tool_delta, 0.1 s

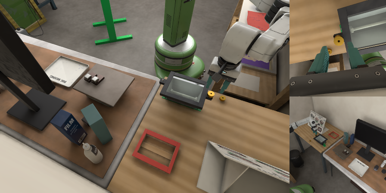R 270 521 414, 1 100 0, -88 1 48, 46. Base. Camera 692, -2 81 58, 100 3 0

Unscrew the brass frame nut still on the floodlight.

R505503531499501510500 B500500500
